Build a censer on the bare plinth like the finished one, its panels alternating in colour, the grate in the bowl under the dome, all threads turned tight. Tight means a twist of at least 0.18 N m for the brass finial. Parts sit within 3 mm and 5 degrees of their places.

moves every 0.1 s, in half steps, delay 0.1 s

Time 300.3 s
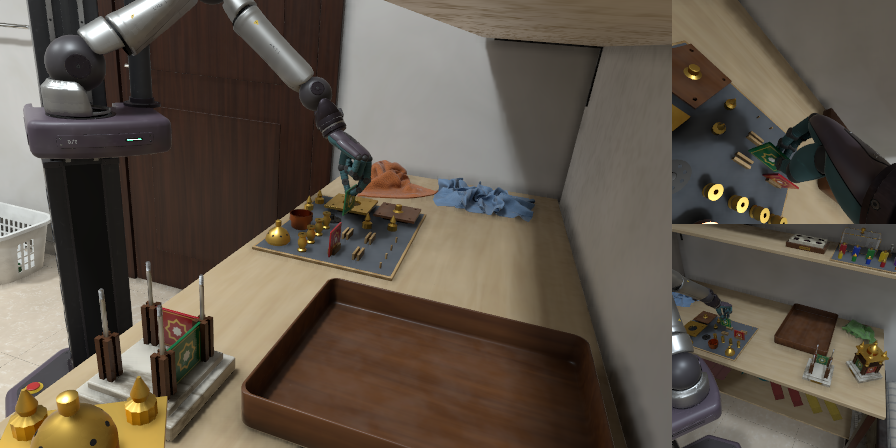C523 R514588519495598483595500468000t515539624i523554625m506554625r490542556l478542551e423483552

R470448375
R467456367502498500500
R462460364
R458460365
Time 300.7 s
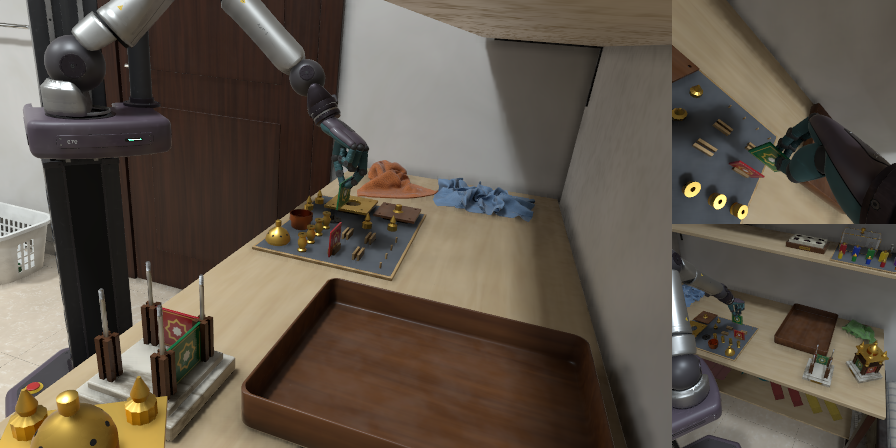C523 R510579499495599484595500469000t515539624i523554625m506554625r490542556l478542551e421472538

R455462367
R451464370
R449464370
R445464371
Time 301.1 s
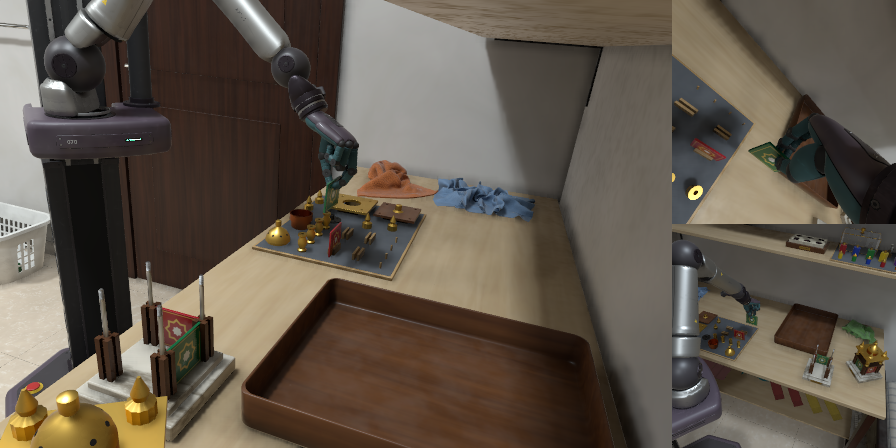C523 R502573474495599484595500469000t515539624i523554625m506554625r490542556l478542551e416463515

R443464371
R437466372
R433466374500498498500
R429466375
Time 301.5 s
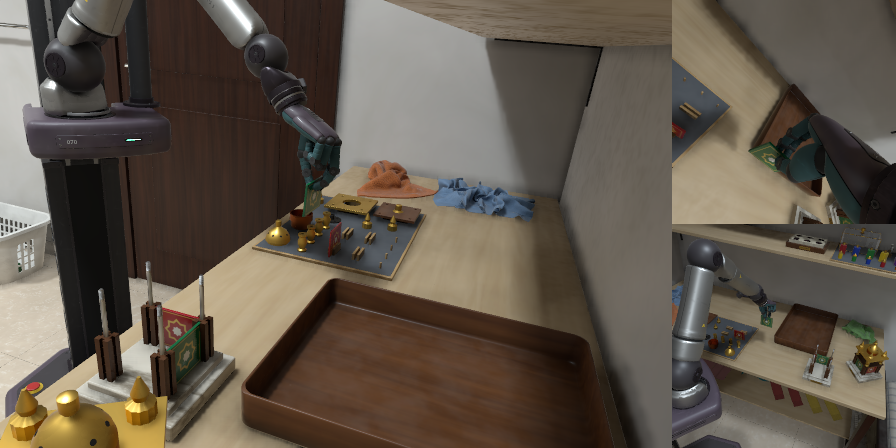C523 R492568453495599484595500469000t515539624i523554625m506554625r490542556l478542551e407459497

R428468377
R424468378500498498500
R420470380t499507498i500495498r499501499
R416470383500498498500
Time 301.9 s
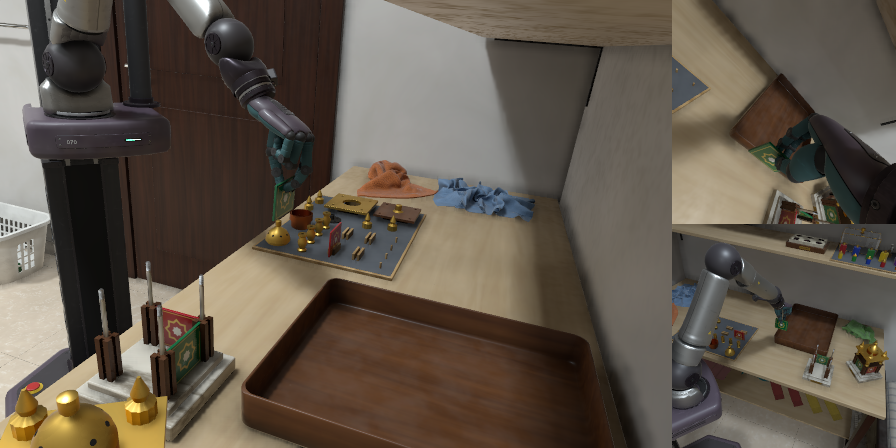C523 R482564435496599484596499471000t514539624i523554625m506554625r490542556l478542551e398458485

R412472383
R411474386500498498500
R407476388
R405476390500498498500
